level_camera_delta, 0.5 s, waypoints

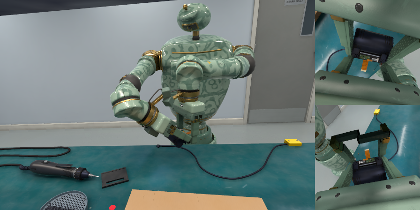R 54 272 521, 70 64 33, 43 -1 -90, 72. L 79 286 533, -5 100 -2, -44 0 90, 68. Camera 392, -2 31 95, 100 6 0

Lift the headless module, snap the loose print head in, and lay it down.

R502506501500500501490 L496485499499500502490
